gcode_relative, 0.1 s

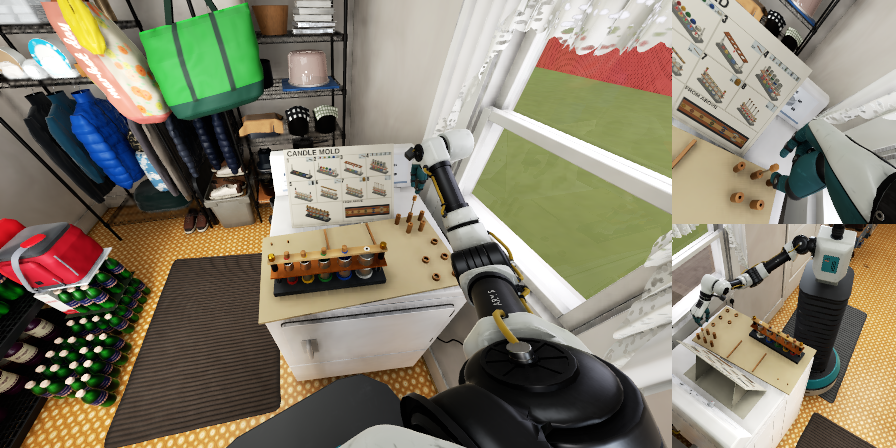R 544 -586 1107, 0 0 -100, 94 -35 0, 13, tips 15 27 124, 15 67 126, 6 43 74, -10 40 66, -21 39 59. Base. Head -26 43. Camera 78 -58 1556, 65 -31 -69, -44 -90 -1

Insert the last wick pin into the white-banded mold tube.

G91 G1 X1.3 Y-3.0 Z-6.3 A0.0 B0.1 C-0.4 S13.7
